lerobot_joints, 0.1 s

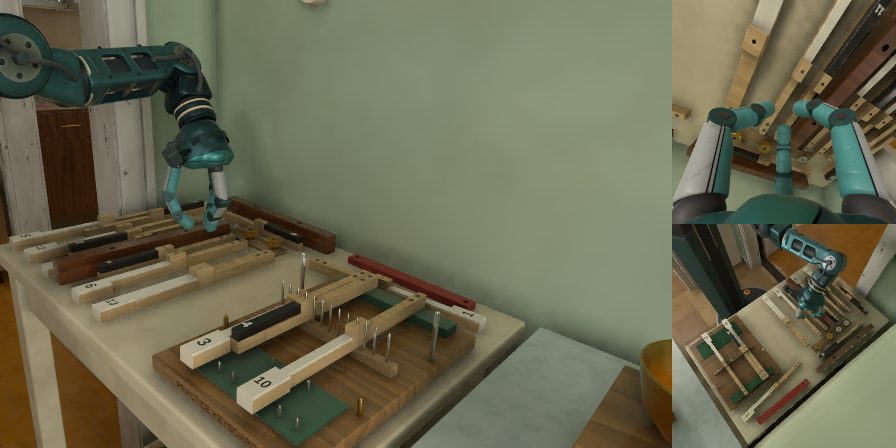R joints 27 31 63 -40 -101 -85, 454 -267 75, -2 1 -100, 62 79 0, 27, tips 0 -21 152, 19 11 153, -19 11 153. Torso joints 807. Base. Camera -321 -524 358, 94 5 -33, 7 -100 6
{"j1.pos": 26.9, "j2.pos": 31.4, "j3.pos": 62.6, "j4.pos": -39.9, "j5.pos": -101.0, "j6.pos": -84.5, "grip.pos": 18, "thumb_x.pos": 0.0, "thumb_y.pos": -21.4, "thumb_z.pos": 152.2, "index_x.pos": 18.7, "index_y.pos": 10.8, "index_z.pos": 152.6, "middle_x.pos": -19.2, "middle_y.pos": 11.1, "middle_z.pos": 152.6, "t1.pos": 807.1, "forward.pos": 0.0, "left.pos": 0.0, "turn_left.pos": 0.0}

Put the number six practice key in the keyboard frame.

{"j1.pos": 26.3, "j2.pos": 31.9, "j3.pos": 58.5, "j4.pos": -39.3, "j5.pos": -98.1, "j6.pos": -81.3, "grip.pos": 18, "thumb_x.pos": 0.0, "thumb_y.pos": -21.3, "thumb_z.pos": 152.0, "index_x.pos": 18.7, "index_y.pos": 10.5, "index_z.pos": 152.6, "middle_x.pos": -19.2, "middle_y.pos": 10.8, "middle_z.pos": 152.6, "t1.pos": 807.1, "forward.pos": -0.3, "left.pos": 0.0, "turn_left.pos": 0.0}
